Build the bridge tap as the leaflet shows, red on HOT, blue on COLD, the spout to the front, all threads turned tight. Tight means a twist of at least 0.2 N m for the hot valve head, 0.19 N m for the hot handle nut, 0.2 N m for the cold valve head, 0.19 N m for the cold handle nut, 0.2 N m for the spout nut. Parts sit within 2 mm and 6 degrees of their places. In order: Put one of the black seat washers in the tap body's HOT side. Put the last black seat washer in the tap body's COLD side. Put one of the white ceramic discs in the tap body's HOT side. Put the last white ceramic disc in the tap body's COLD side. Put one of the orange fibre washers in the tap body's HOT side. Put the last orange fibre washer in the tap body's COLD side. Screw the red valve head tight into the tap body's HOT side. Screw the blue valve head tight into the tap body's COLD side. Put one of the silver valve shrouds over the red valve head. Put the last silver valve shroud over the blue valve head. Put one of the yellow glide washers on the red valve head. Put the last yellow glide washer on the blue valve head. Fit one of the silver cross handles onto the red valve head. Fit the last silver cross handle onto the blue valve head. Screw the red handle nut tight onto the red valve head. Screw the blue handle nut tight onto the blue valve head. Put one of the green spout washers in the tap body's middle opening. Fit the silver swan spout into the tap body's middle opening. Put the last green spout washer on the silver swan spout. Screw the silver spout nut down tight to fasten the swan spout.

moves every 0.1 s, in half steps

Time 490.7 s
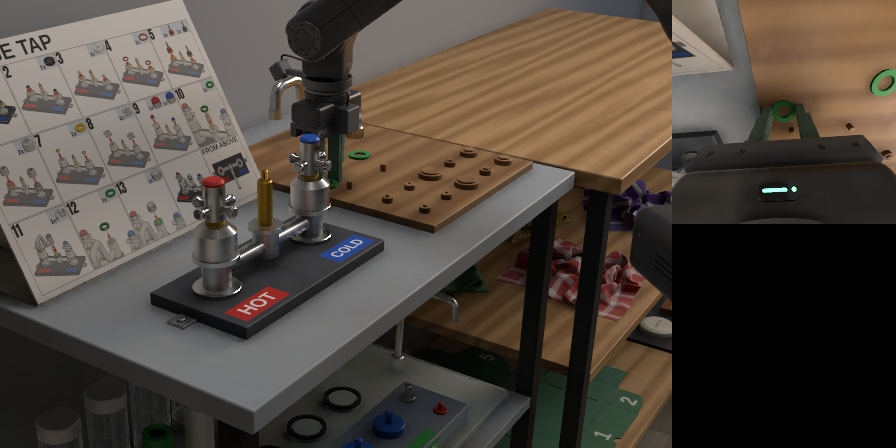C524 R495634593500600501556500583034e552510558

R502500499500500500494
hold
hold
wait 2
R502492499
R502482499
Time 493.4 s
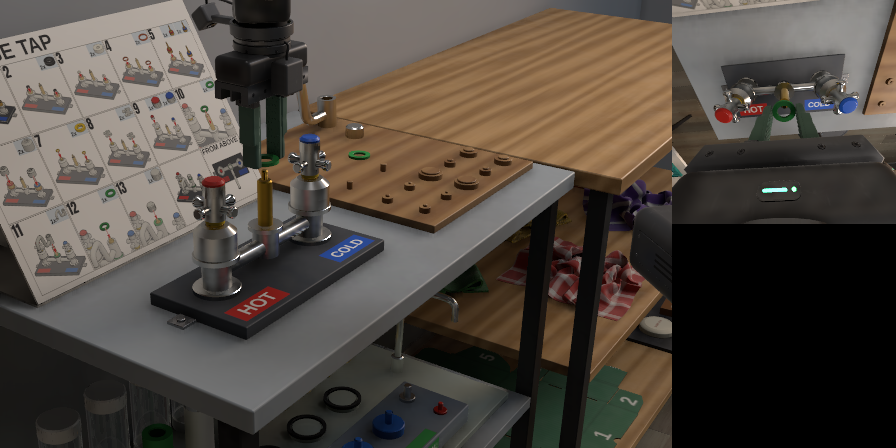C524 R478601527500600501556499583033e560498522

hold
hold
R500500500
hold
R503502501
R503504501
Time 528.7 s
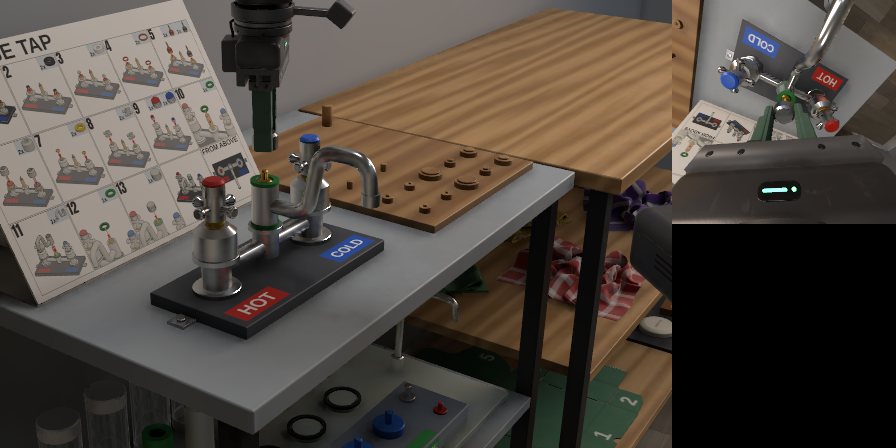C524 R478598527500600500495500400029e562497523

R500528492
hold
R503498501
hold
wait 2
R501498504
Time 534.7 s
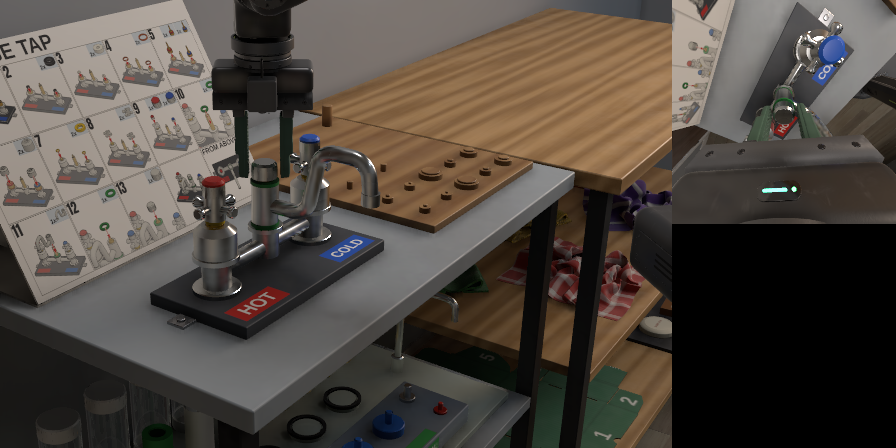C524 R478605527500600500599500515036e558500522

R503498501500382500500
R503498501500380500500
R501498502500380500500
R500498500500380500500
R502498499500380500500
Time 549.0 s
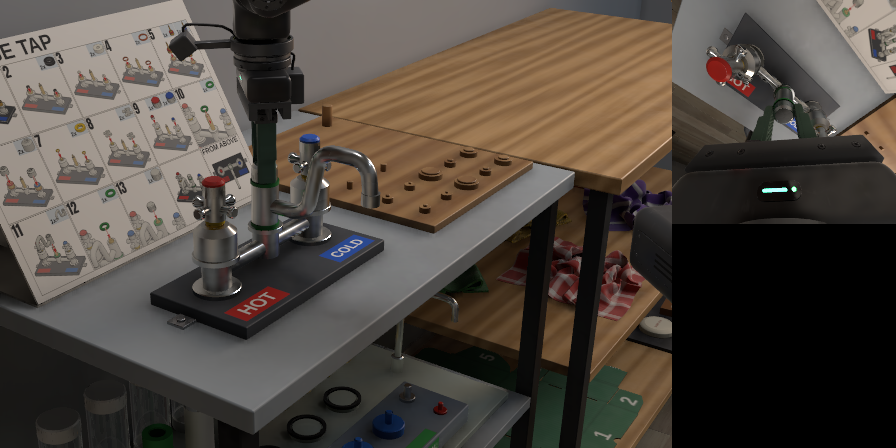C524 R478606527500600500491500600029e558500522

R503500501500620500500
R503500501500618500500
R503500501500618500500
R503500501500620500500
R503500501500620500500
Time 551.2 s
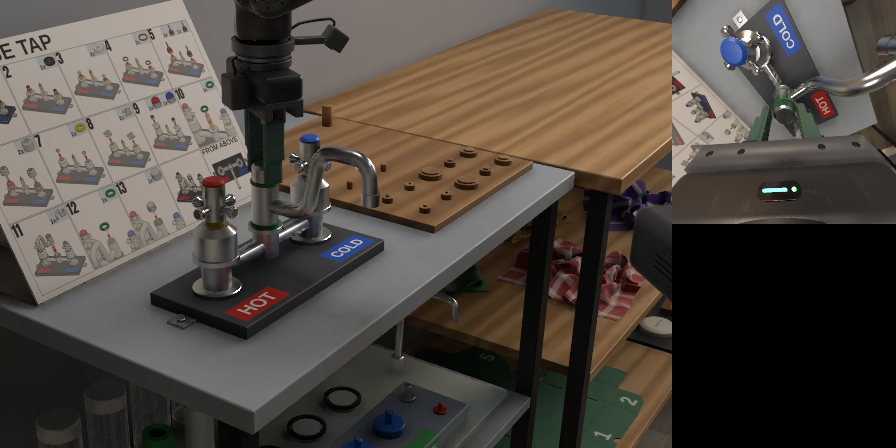C524 R478606527500600500556500417036e558500522

R503498501500382500500
R502498499500382500500
R502498499500382500500
R503500501500380500500
R503498501500380500500
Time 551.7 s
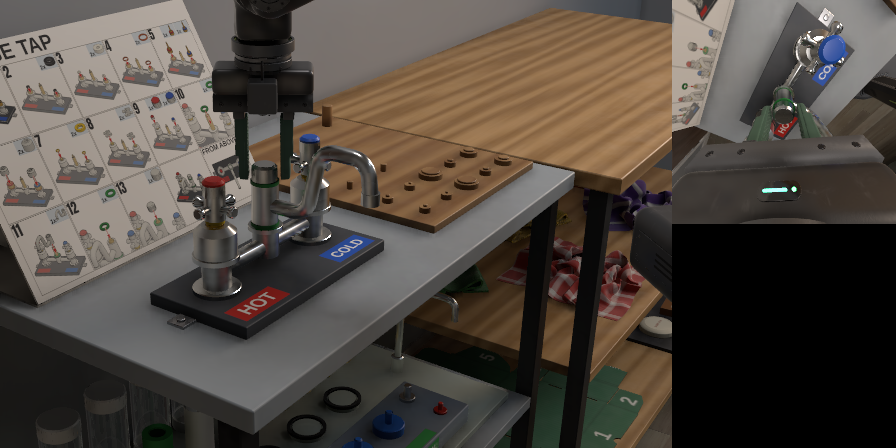C524 R478606527500600500599500514036e558500522

R501498502500382500500
R500498500500382500500
R503500501500380500500
R503500501500380500500
R503498501500382500500
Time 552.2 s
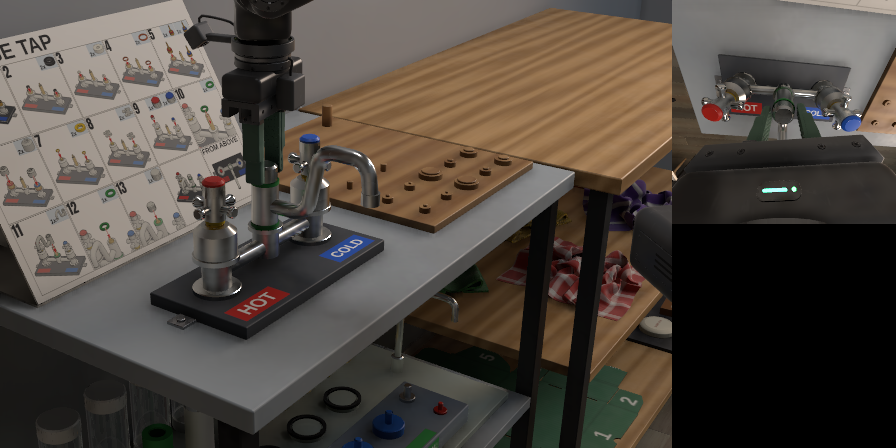C524 R478606527500600500530500595036e558500522

R502498499500382500500
R502498499500382500500
R503498501500380500500
R501500502500380500500
R501500502500382500500
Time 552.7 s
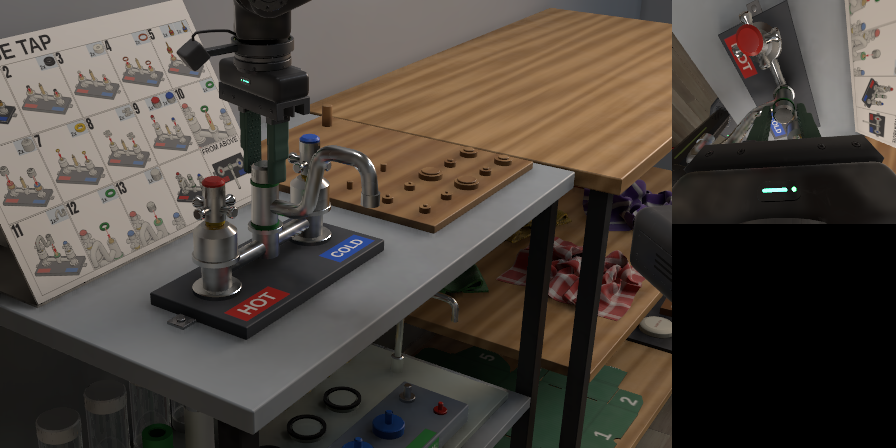C524 R478606527500600500427500569036e558500522

R503498501500382500500
R503498501501380502500
R502498499501380502500
R502498499500382500500
R503498501500382500500
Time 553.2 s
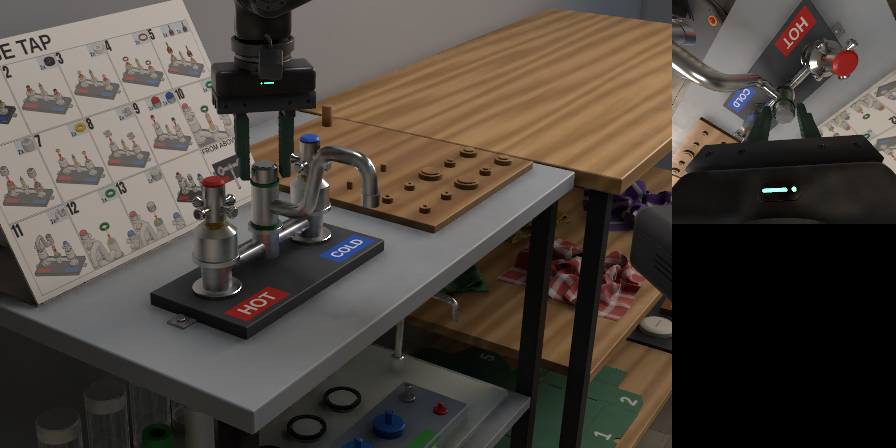C524 R478606527500600500407500465036e558500522

R501500502500380500500
R503498501500388500464
R502498499500432500500
R502498499500476500500
hold
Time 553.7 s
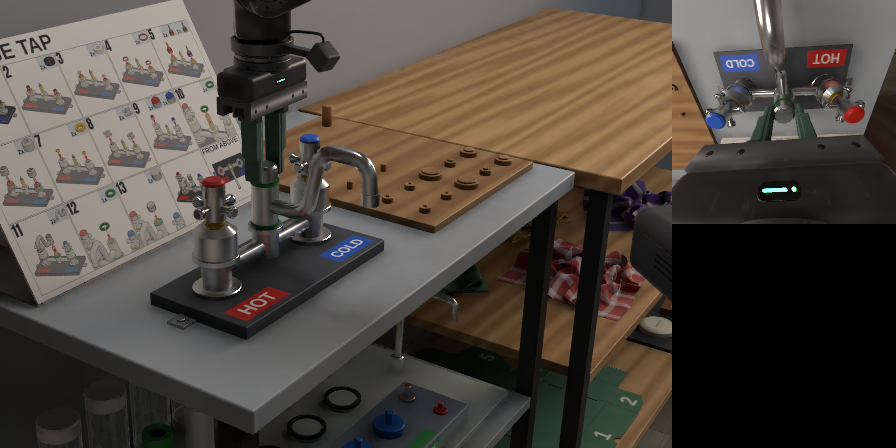C524 R478606527500600500447500415030e558500522

hold
hold
R501500502500508500500
R501500502500550500500
R501500502500596500500
R501500502500616500500
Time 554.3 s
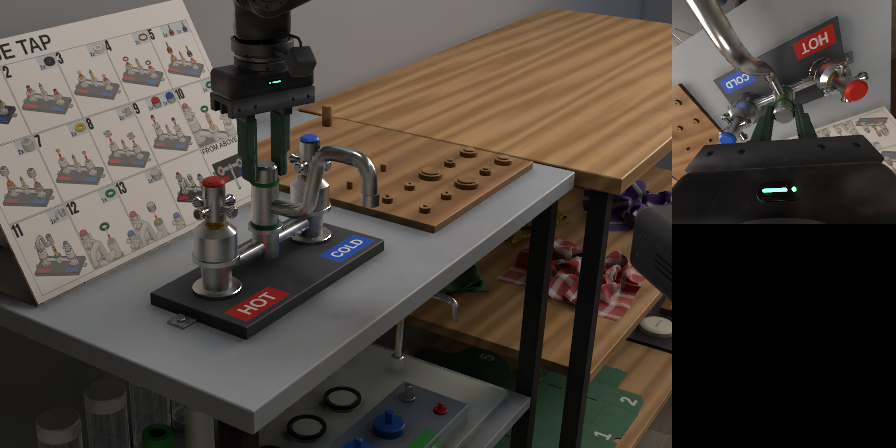C524 R478606527500600500414500449030e558500522

R501500502500618500500
R503500501500620500500
R503500501500620500500
R503500501500620500500
R503500501500620500500
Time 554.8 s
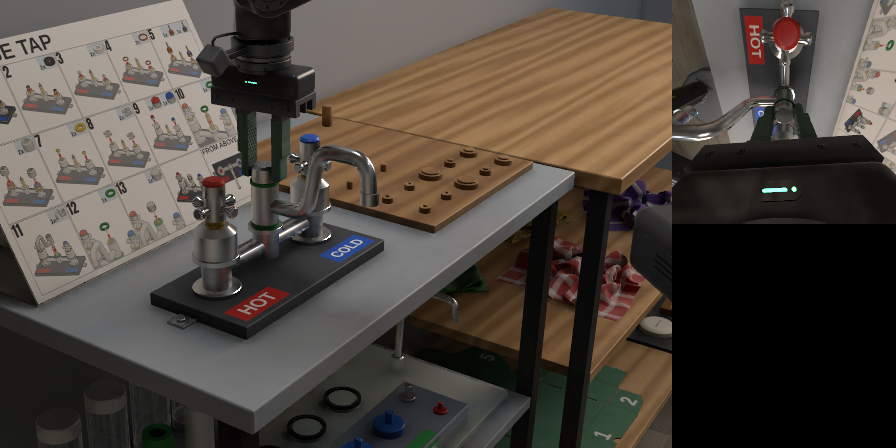C524 R478606527500600500417500556030e558500522

R503500501500618500500
R503500501500618500500
R503500501500620500500
R503500501500620500500
R503500501500620500500
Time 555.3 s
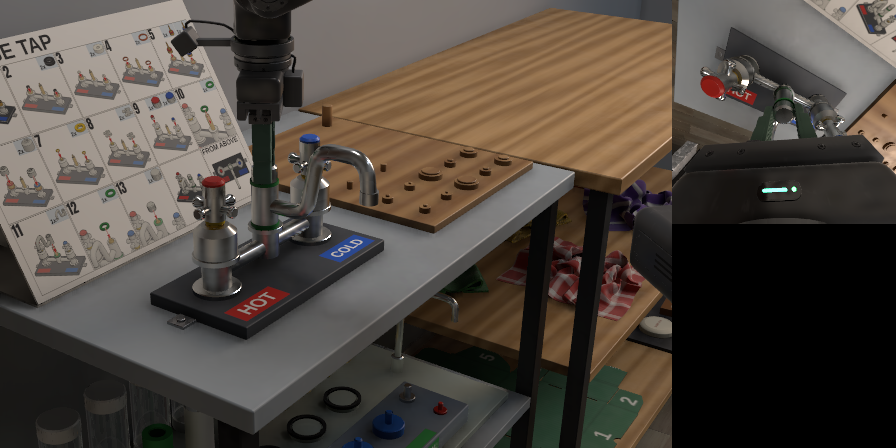C524 R478606527500600500514500599030e558500522

R503500501500620500500
R503500501500620500500
R503500501500620500500
R503500501500618500500
R503500501500618500500
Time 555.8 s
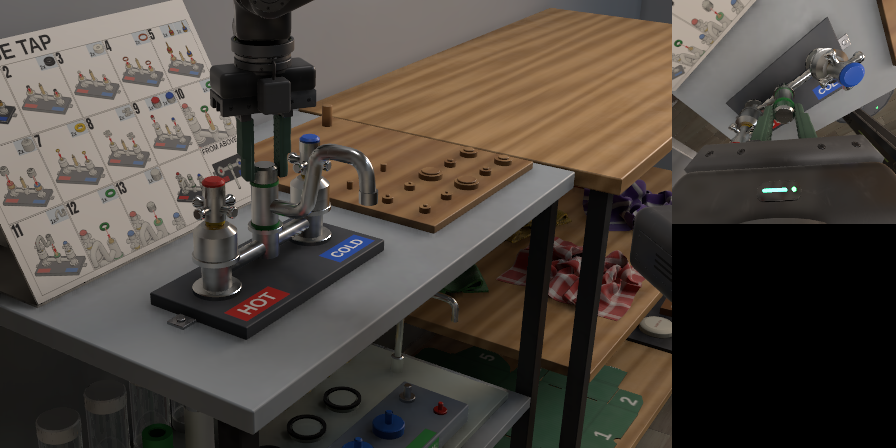C524 R478606527500600500595500530030e558500522

R503500501500620500500
R503500501500620500500
R503500501500620500500
R503500501500614500500
R503500501500572500500
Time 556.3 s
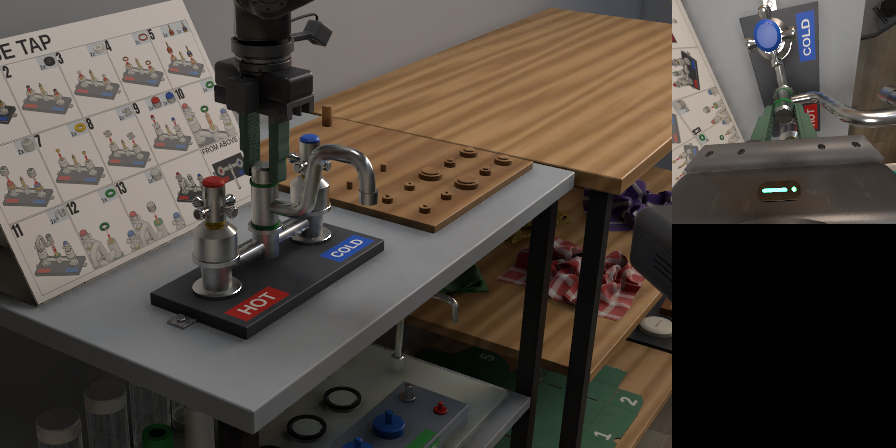C524 R478606527500600500574500432030e558500522

R500500500500528500500
hold
hold
R500498500498512501500
R500498500498522501500
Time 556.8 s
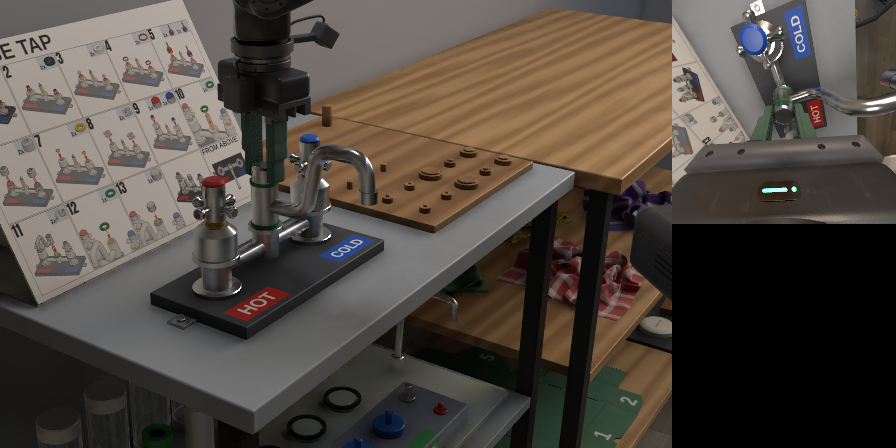C524 R478606527501600500568500427029e558500522

R501498502500518500500
hold
hold
R501498502501538502500
R501498502501568502500
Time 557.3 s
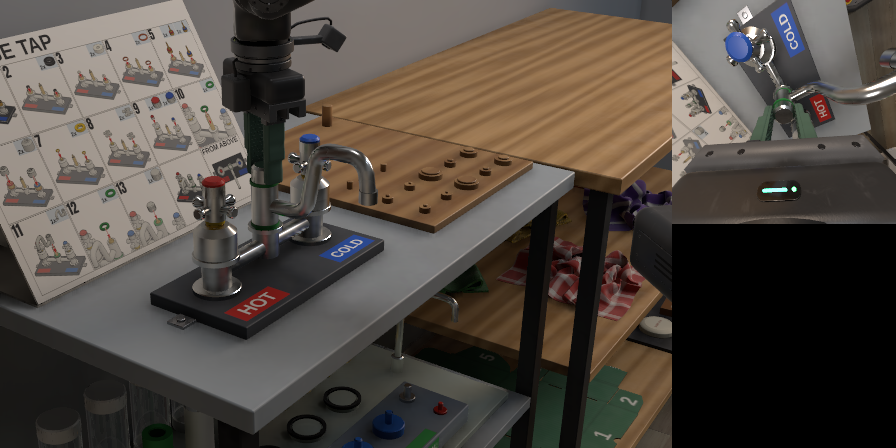C524 R478606527500600500548500412030e558500522

R503498501500552500500
R503500501500520500500
hold
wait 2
R501500502500502500510
R501500502500502500507
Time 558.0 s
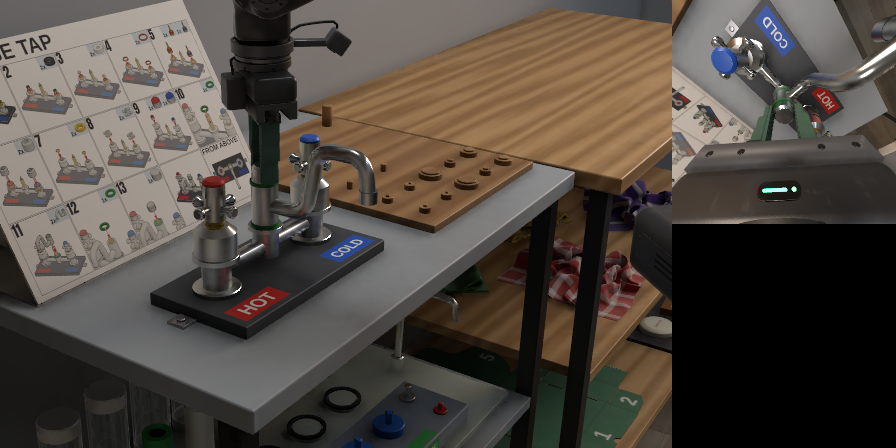C524 R478606527500600500533500406031e558500522

hold
hold
R502498499500492500500
R502498499500452500500
R503498501498420501464
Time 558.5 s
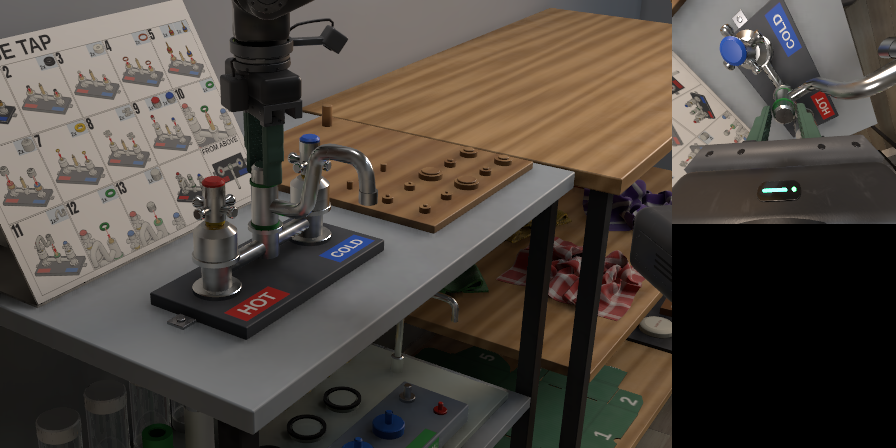C524 R478606527501600500554500416030e558500522

R503498501498440501500
R503498501500476500500
hold
R503498501500500500500
R503498501500504500500
R503498501500508500500
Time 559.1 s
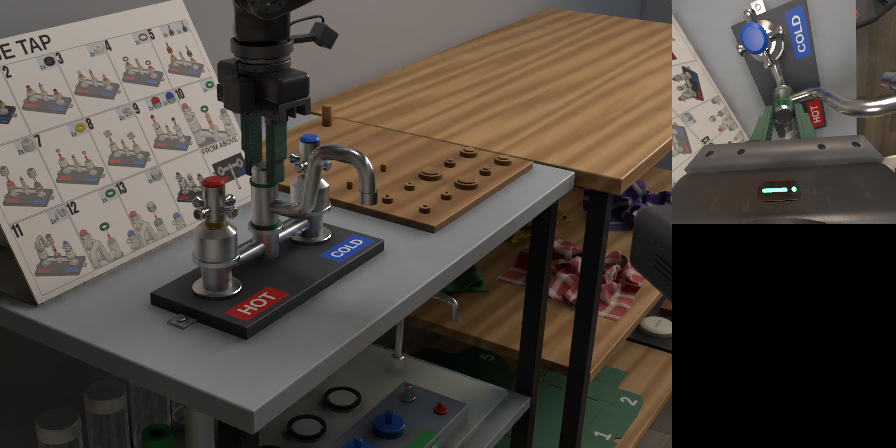C524 R478606527500600500569500427029e558500522

R503498501500510500500
R503498501500510500500
R501498502500508500500
hold
hold
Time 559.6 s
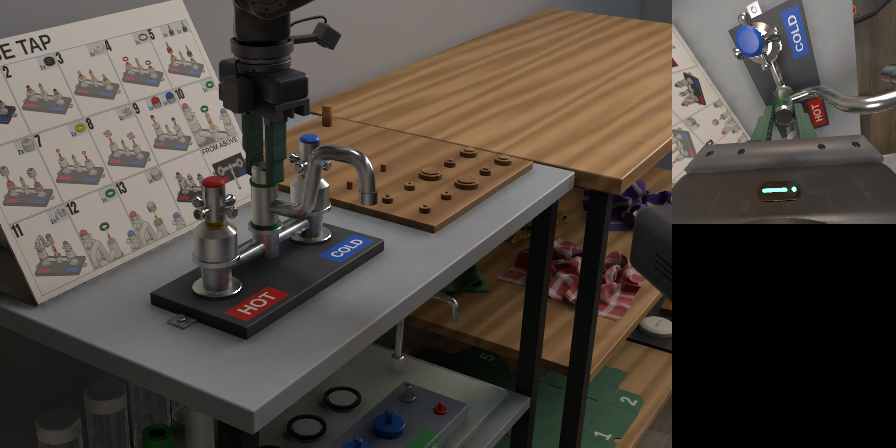C524 R478606527501600500564500424029e558500522

R501498502500502500510
R501498502500502500507
hold
hold
R502488499
R504466499
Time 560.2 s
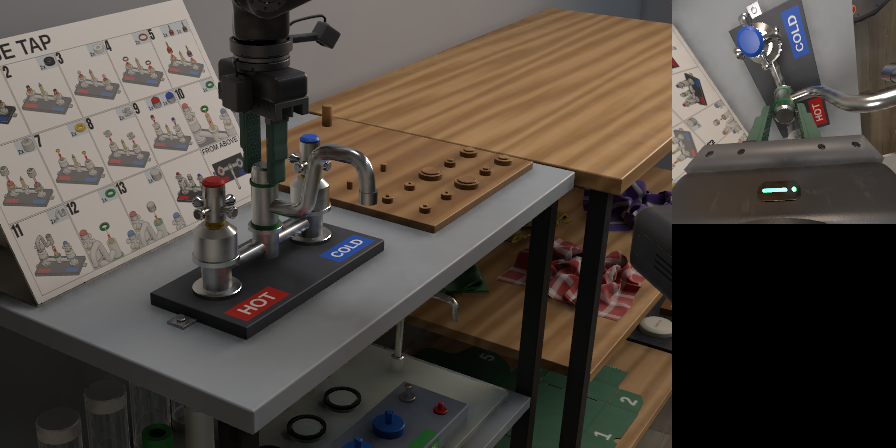C524 R478605527501600500564500423036e558500522

R504440501
R503418501
R506408500
R515406502
R536418501
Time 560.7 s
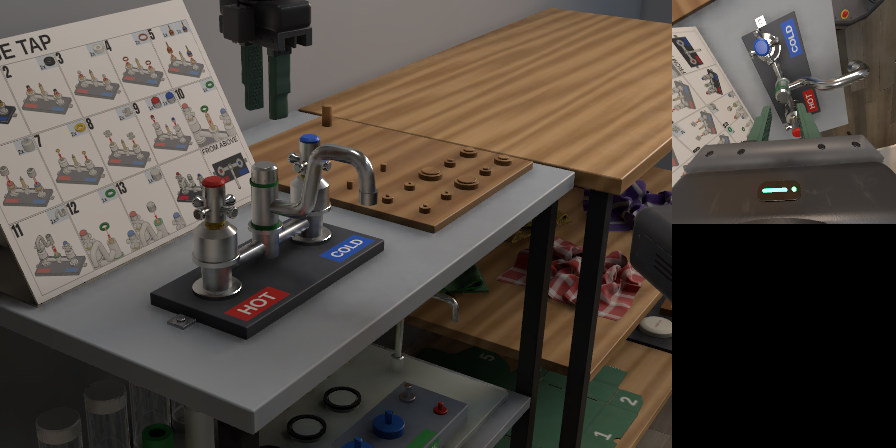C524 R479584527500600500564500423036e566493523

R562438504
R583460503
R594478504
R585488505
R568492504500500500500
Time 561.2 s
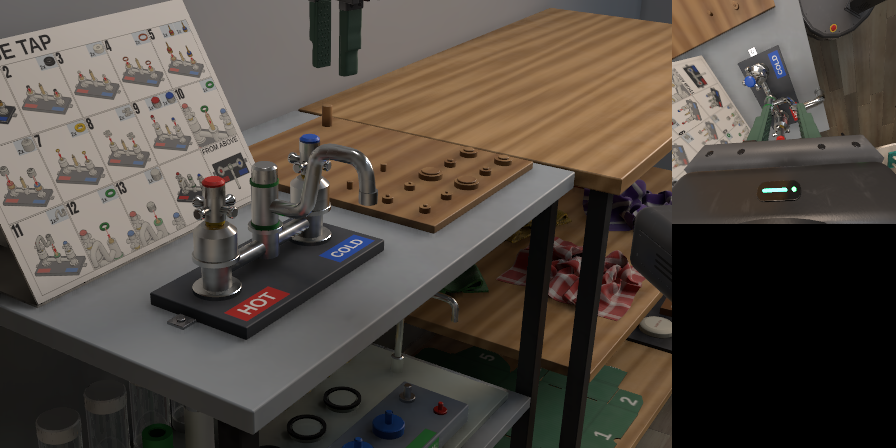C524 R500574528500600500564500423036e586481526

R545496503
hold
R504500501
hold
hold
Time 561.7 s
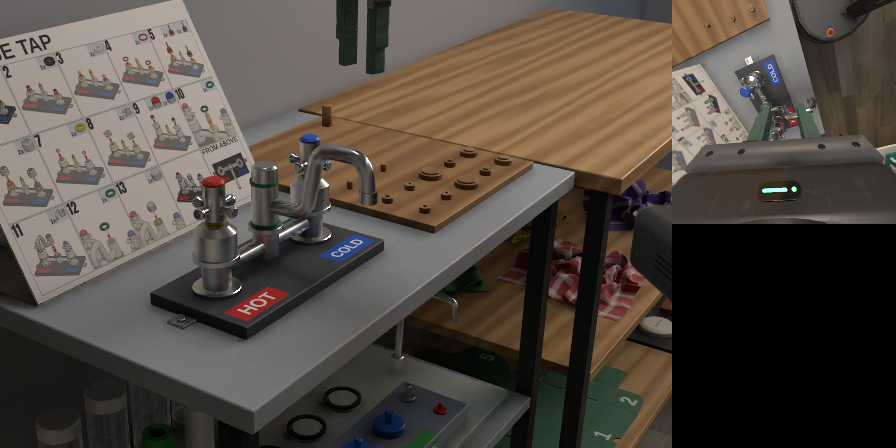C524 R505573528500600500564500423036e591478526

hold
hold
hold
hold
hold
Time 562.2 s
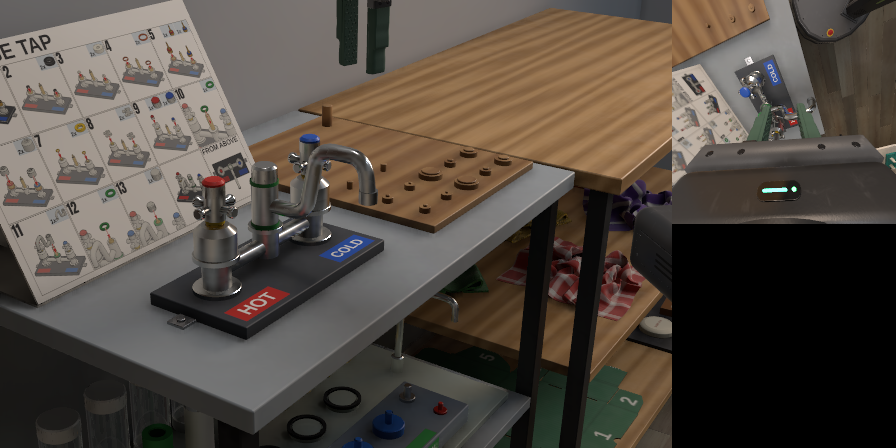C524 R505573528500600500564500423036e591478526

hold
hold
hold
hold
hold
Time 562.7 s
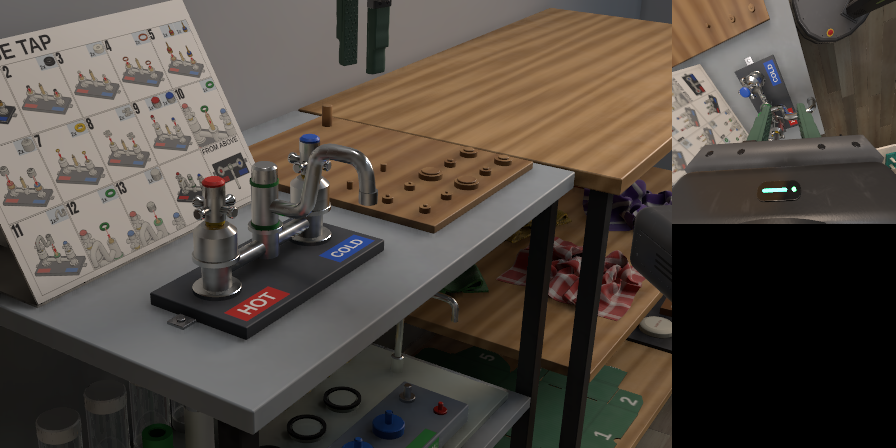C524 R505573528500600500564500423036e591478526

done
